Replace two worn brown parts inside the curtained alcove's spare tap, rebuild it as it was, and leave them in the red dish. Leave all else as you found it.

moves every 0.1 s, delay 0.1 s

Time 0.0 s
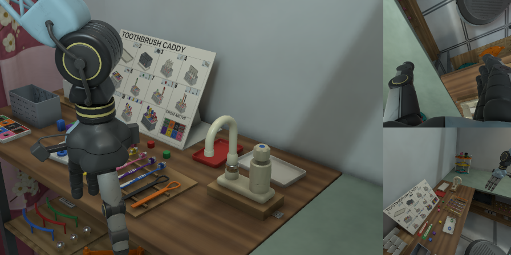C525 R463619421500600500461500592152t500408676i530590678m500590678r470590678e382468432

hold
Ri500503499r500503499
Ri500513494r500513494
Ri500520490r500520490
Ri500527483r500527483
Ri500521485r500521485
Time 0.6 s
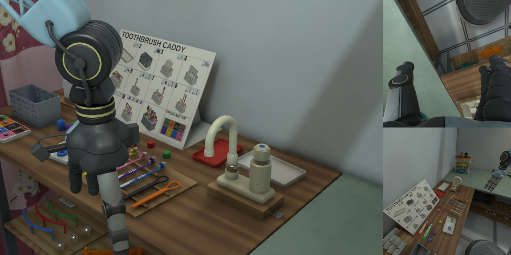C525 R464619421500600500461500592152t500407676i530610668m500590678r470610668e382468432

Ri500514489r500514489
Ri500507494r500507494
hold
hold
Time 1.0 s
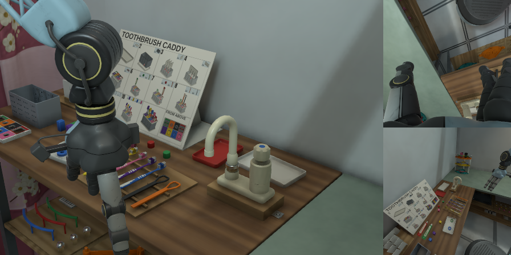C525 R464619421500600500461500592152t500407676i530624657m500590678r470624657e382468432

R502496505501501497500t500504500m500497500
R505490513503504492500t500507500m500493500
R508485525506507486500t500510500m500490500
R513483537507509480500t500510499m500490499
R516484545508511476500t500510499m500490499
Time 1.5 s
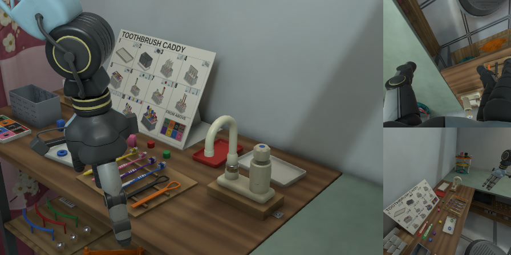C525 R467614428514599505467500595141t500416676i530625657m500581679r470625657e374463435

R518485549508512474500t500508500m500490500
R517487547507512474500t500506500m500490500
R516489544505512475500t500506500m500489500
R516491542504512476500t500507500m500489500
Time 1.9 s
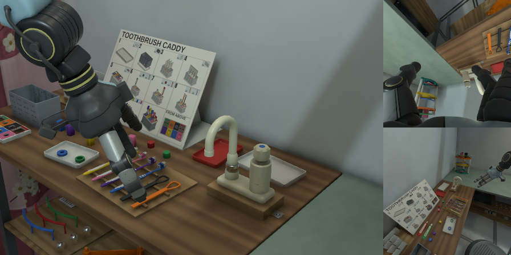C525 R475608447548587508484500599119t500426676i530625657m500568678r470625657e367459441

R514494539503511479500t500508500m500489500e509500514
R513495535502510481500t500508499m500489500e516503513
R512496533501510482500t500508500m500489500e522506512
R512496532500510483500t500509500m500489500e527508513
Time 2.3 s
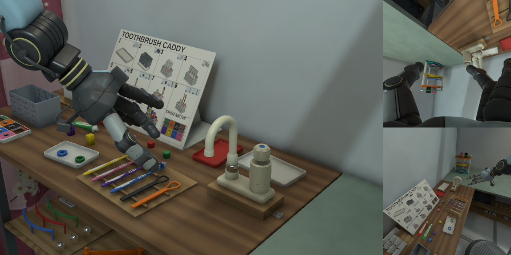C525 R482605462571570500500500600097t500434676i530625657m500554678r470625657e372460447

R512498531499511485500t500509500m500489500e532511514
R512498531498511485500t500509500m500488500
R512498533498511486500t500509500m500488500
R513498535497511486500t500509500m500489500
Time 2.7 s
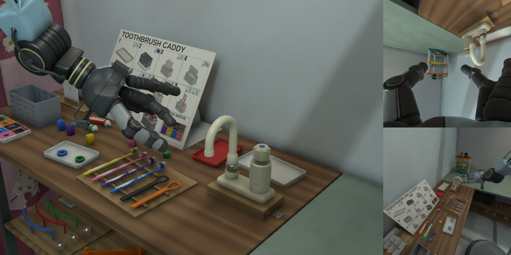C525 R487604474583554487516500599073t500444676i530625657m500541678r470625657e386465454

R514499537497512487500t500510500m500495500
R516501539496513487500t500511500m500496500
R518501542496513488500t500511500e550534536
R519503546496514489500t500512500e548538540
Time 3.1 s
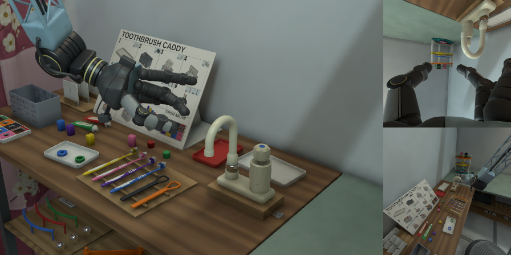C525 R493603489588537470533500594054t500455676i530625657m500533678r470625657e405476467

R521506549496515491500t500502499m500495499e545542546
R522510551496514492500t500511497i500496504m500482495r500496504e542546550
R522515551496514494500t500503500i500501500m500501500r500501500e538548549
R520522546497513496500t500504501
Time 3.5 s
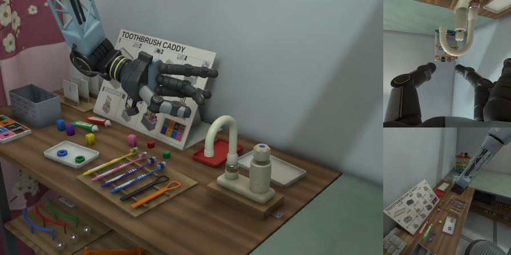C525 R502605508583525450551500586034t500464675i530624658m500522676r470624658e423494485

R517531540498511497500t500501501i500501499r500501499
R513535530499509497500
R507532516500507498500i500501499r500501499
R503522506500504499500
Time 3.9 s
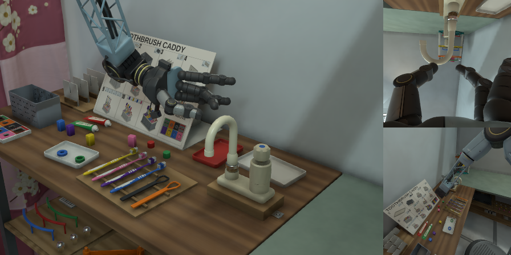C525 R508618522574521437565500576042t500466676i530623658m500531678r470623658e433513500

R500510500i500502498r500502498
R500503500500500500500
R500500500
hold
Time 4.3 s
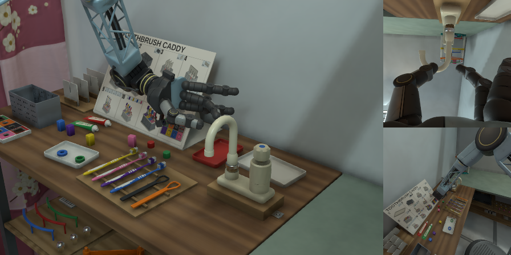C525 R509622523573520435567500574042t500466676i530623659m500531678r470623659e434516502

R503501498i500503497r500503497
R508506494e505505494
R515511489e509510490
R521515484501500501500e510512490
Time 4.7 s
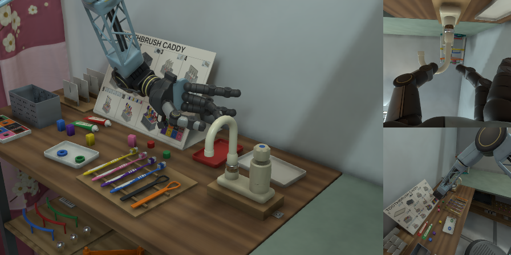C525 R512624521573521435567500574042t500466676i530623659m500531678r470623659e436518500

R524515482e509512491
R522512483e508510490
R519508484e506507491
R514505487
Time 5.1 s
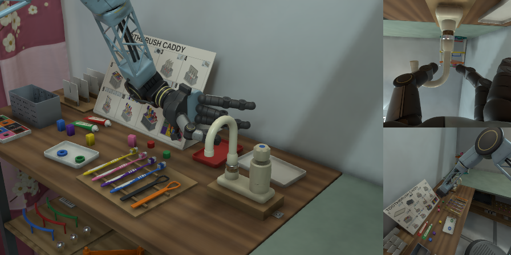C525 R521630514572521435567500574042t500466676i530622659m500531678r470622659e439522496

R509504491
hold
hold
hold
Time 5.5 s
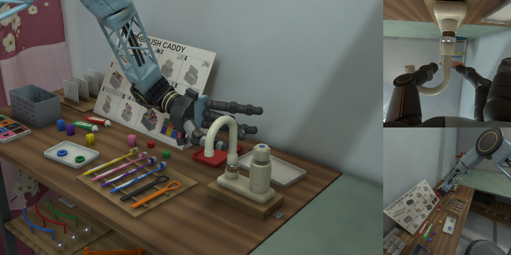C525 R523631511573522435567500574042t500466676i530622659m500531678r470622659e440523495

hold
Rt500501500i500502498m500499500r500502498
Rt500504500m500496500
Rt500505500
Rt500505500m500496500
Rt500505500m500496500
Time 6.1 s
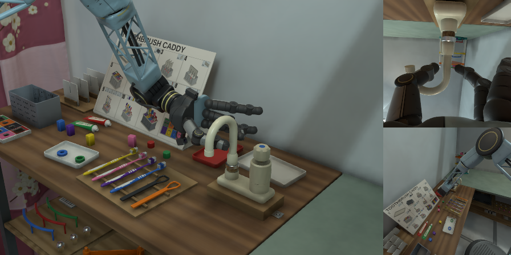C525 R523631511573522435567500575034t500470676i530621660m500528678r470621660e440523495

Rt500505500m500496500
Rt500505500m500496500
Rt500505500m500496500
Rt500505500m500496500
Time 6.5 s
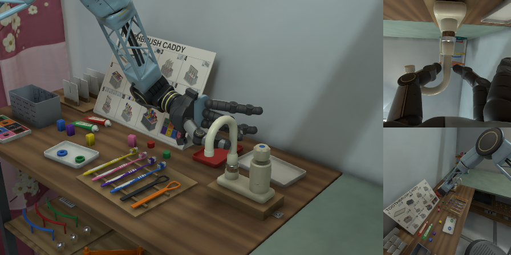C525 R523631511573522435567500575024t500476676i530621660m500523678r470621660e440523495

Rt500505500m500496500
Rt500502500m500496500
Rt500499500m500496500
Rm500496500
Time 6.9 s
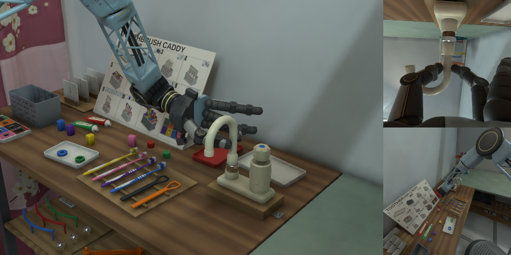C525 R523631511573522435567500575018t500477676i530621660m500518678r470621660e440523495

Rt500504499m500496499
Rt500518493i500500499m500478490r500500499
Rt500529487i500497503m500463479r500497503
Rt500532483i500494505m500456472r500494505
Rt500531484i500493505m500457473r500493505
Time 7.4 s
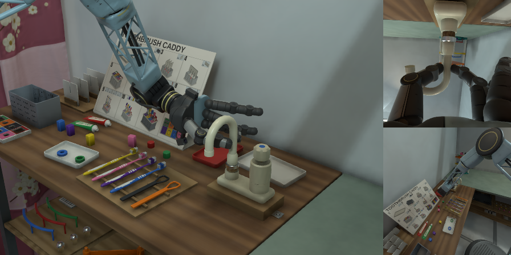C525 R523631511573522435567500574012t500481675i530617663m500516677r470617663e440523495

Rt500531484i500493505m500456473r500493505
Ri500494504r500494504
Ri500493504r500493504
R500499501i500493504r500493504
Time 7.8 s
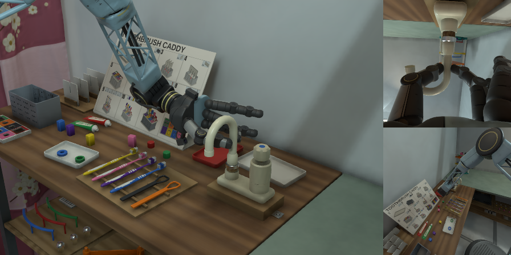C525 R523631511573522435567500575012t500481675i530609669m500516677r470609669e440523495

R500496501i500493504r500493504
R500493501i500493504r500493504
R500488501
R500484501
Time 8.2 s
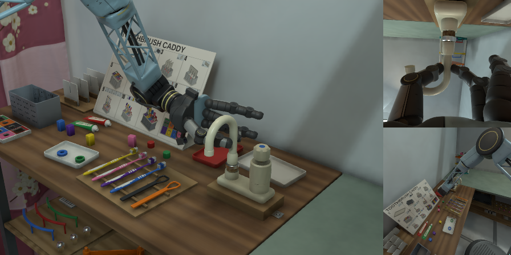C525 R523628511573522435567500575012t500481675i530600674m500516677r470600674e439521495

R500487500i500497501r500497501
R500487499
R500489499
Ri500497501r500497501
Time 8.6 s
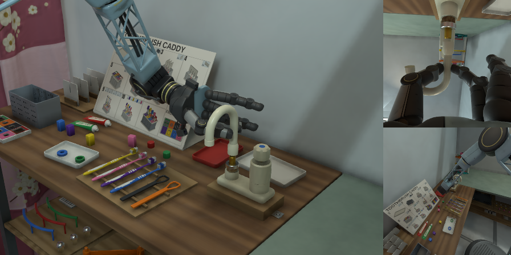C525 R523623511573522435567500575012t500481675i530597675m500516677r470597675e437517494

hold
hold
hold
hold
R493494502502503502500
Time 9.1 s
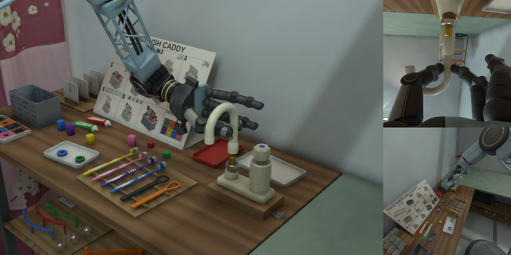C525 R523623511573522435567500575012t500481675i530595676m500516677r470595676e437517494

R484488505504506505500
R471487508508510508500e492482490
R461493508512513511500
R458497506515516513500
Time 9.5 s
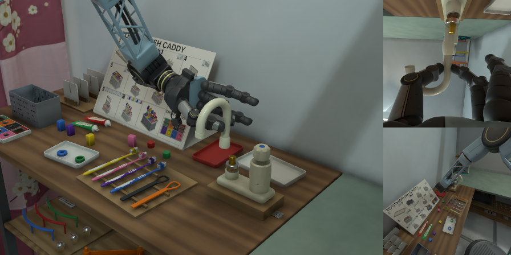C525 R515620514564533430574500568012t500481675i530595676m500516677r470595676e434511491

R458499504516517513500
R462501501517517512500
R465504497518517511500
R470506490518517509500
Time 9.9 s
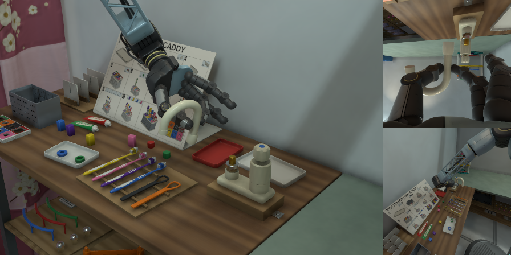C525 R498620515541558429587499550012t500481675i530595676m500516677r470595676e432505482

R474509485518517509500e499493460
R482513479519517508500
R490515474520517507500
R499516471520517505500
